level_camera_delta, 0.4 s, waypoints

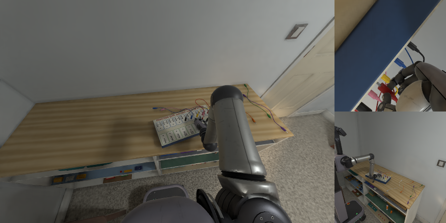R 226 603 407, 54 26 80, -83 0 55, 1, tips 14 29 90, 16 46 92, 6 37 53, -8 36 47. Base. Head -8 52. Camera 675, 0 79 61, 100 0 0

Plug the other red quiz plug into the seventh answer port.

R499505494494500504499t503515492i503485489m500500500r500500500 B500500500
